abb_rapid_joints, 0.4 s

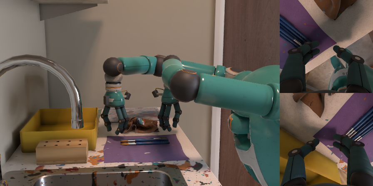R joints 121 47 -79 71 101 -93 -82, 598 -100 39, 0 0 -100, -69 73 0, 35, tips 0 -27 145, 12 25 146, -12 25 146. L joints 125 26 -70 97 -79 95 -36, 382 -99 45, 0 0 -100, -71 -71 0, 36, tips 0 27 146, 12 -26 146, -12 -25 146. Torso joints 392. Base. Camera 637 1159 412, -11 -98 -18, -99 11 -1
T_ROB_R: MoveAbsJ [121.3,46.5,-79.3,71.2,101.3,-93.2,-81.8], vmax, fine, tool0;
T_ROB_R: g_MoveTo 35.4;
T_ROB_R: Set_thumb [0.0,-27.3,145.1];
T_ROB_R: Set_index [11.5,25.2,146.2];
T_ROB_R: Set_middle [-11.5,25.2,146.2];
T_ROB_L: MoveAbsJ [124.6,26.3,-69.5,97.4,-79.4,94.6,-35.9], vmax, fine, tool0;
T_ROB_L: g_MoveTo 35.6;
T_ROB_L: Set_thumb [0.0,27.0,145.5];
T_ROB_L: Set_index [11.5,-25.9,146.3];
T_ROB_L: Set_middle [-11.5,-25.5,146.5];
Set_torso [391.7];
Set_base [0.0,0.0,0.0];

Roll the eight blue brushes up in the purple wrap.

T_ROB_R: MoveAbsJ [119.4,46.3,-79.5,71.0,100.1,-91.7,-82.4], vmax, fine, tool0;
T_ROB_R: g_MoveTo 35.5;
T_ROB_R: Set_thumb [0.0,-27.6,145.1];
T_ROB_R: Set_index [11.5,25.5,146.2];
T_ROB_R: Set_middle [-11.5,25.5,146.2];
T_ROB_L: MoveAbsJ [122.8,26.1,-70.9,98.4,-81.3,93.1,-35.6], vmax, fine, tool0;
T_ROB_L: Set_thumb [0.0,26.3,145.0];
T_ROB_L: Set_index [11.5,-26.3,146.4];
T_ROB_L: Set_middle [-11.5,-25.8,146.6];
Set_base [-0.1,0.2,0.0];
